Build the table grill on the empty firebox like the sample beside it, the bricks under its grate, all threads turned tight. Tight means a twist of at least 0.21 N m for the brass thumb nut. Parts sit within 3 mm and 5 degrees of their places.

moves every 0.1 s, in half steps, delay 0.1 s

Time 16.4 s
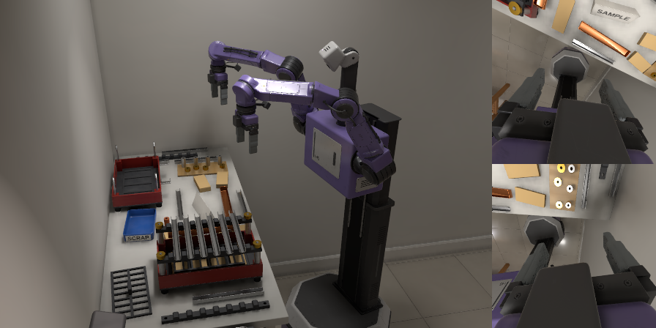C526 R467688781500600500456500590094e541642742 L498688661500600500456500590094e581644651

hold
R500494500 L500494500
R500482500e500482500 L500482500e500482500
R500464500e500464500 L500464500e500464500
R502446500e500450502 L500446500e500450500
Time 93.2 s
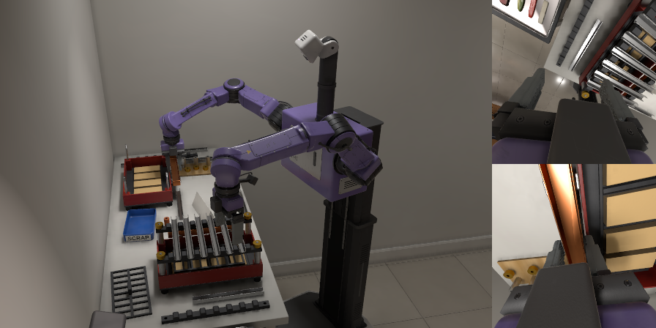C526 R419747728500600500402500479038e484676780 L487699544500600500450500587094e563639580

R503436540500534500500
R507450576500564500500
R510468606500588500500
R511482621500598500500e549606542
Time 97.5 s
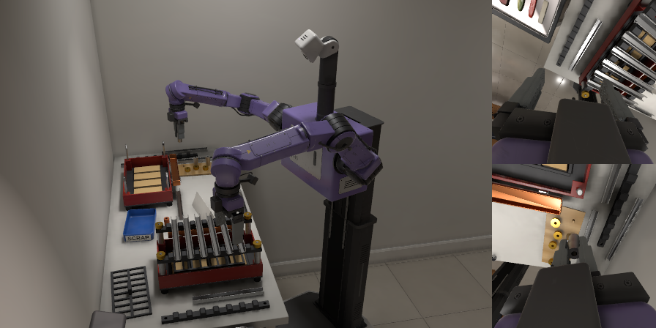C526 R420725769500600499444501583019e497694791 L487699544500600500450500587094e563638580

R416478472
R434496480
R463504490
R485502497500498502500
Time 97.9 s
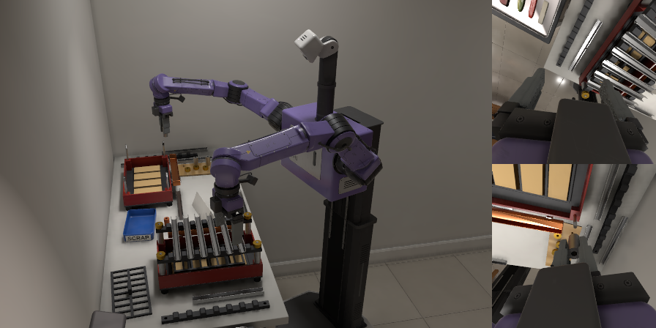C526 R405718763501600500444501583019e486678782 L487699544500600500450500587094e563638580

hold
hold
hold
hold
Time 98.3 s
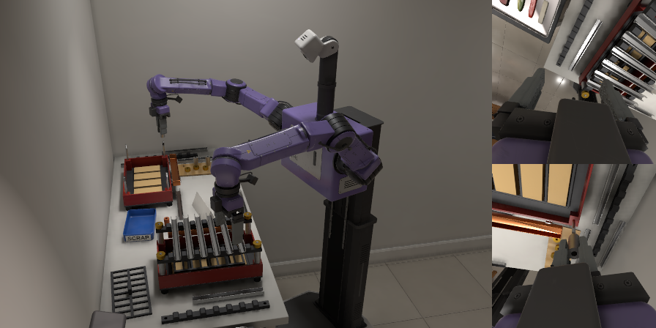C526 R403719763500600500444500583019e484677781 L487699544500600500450500587094e563638580

R500514500
R500526500
R500528500
R500522500
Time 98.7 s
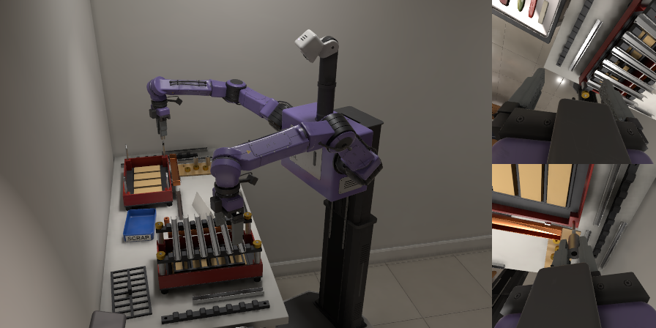C526 R403722763500600500444500583019e484677781 L487699544500600500450500587094e563638580

R500522500
R502526500
R502526500
R500522500
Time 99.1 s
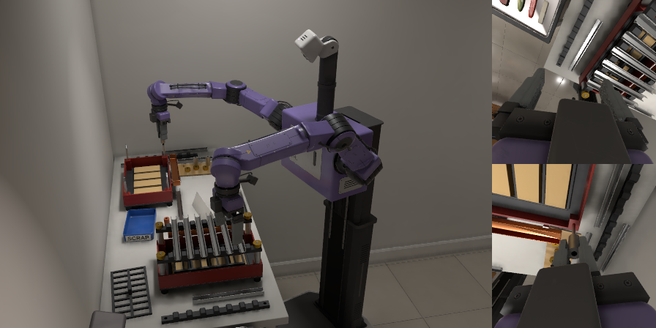C526 R403726763500600500444500583019e485678782 L487699544500600500450500587094e563638580

R500516500
R500510500
R502508500
R502508500
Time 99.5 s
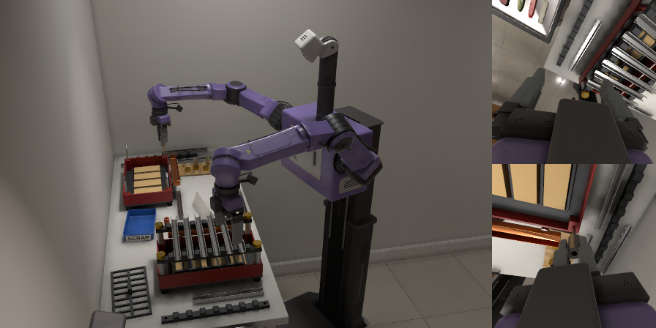C526 R403729763500600500443500582019e485679782 L487699544500600500450500587094e563638580

R500506500
hold
hold
hold
R502518500
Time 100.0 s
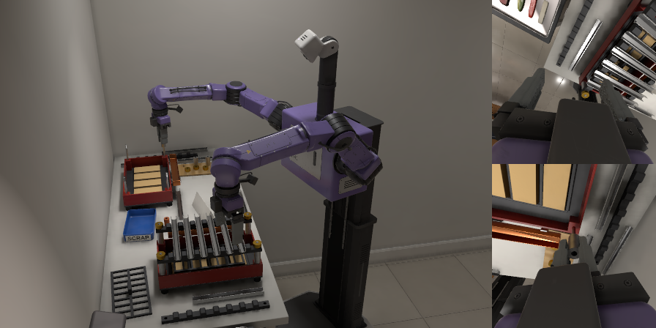C526 R403730763500600500444500583019e485680782 L487699544500600500450500587094e563638580

R500540500
R500558500
R500558500
R500546500
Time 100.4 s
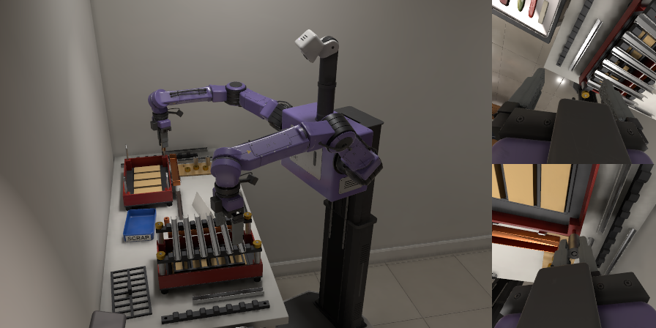C526 R403736763500600500444500583019e485681782 L487699544500600500450500587094e563638580

R500532500
R500516500
R500506500500502500513
hold
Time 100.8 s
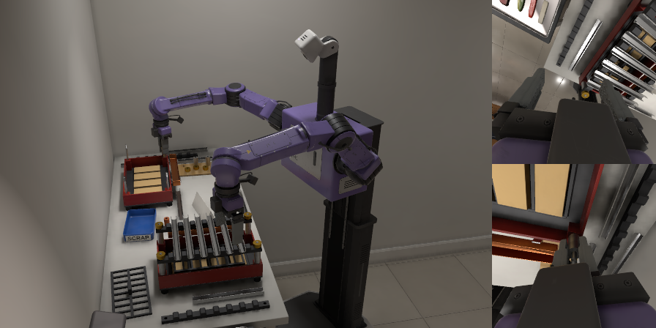C526 R403743763500600500443500582019e485682782 L487699544500600500450500587094e563638580

hold
hold
hold
hold
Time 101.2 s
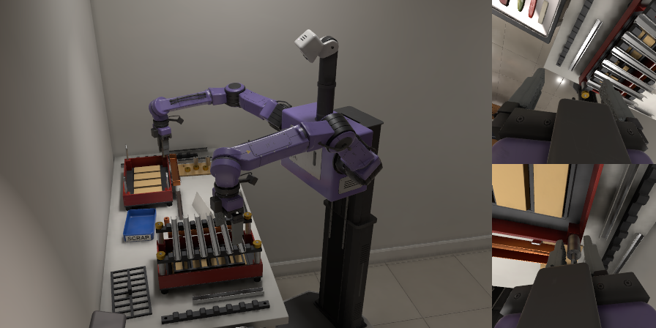C526 R403744763500600500444500583032e485682782 L487699544500600500450500587094e563638580

hold
R500470500
R500436500
R500394498
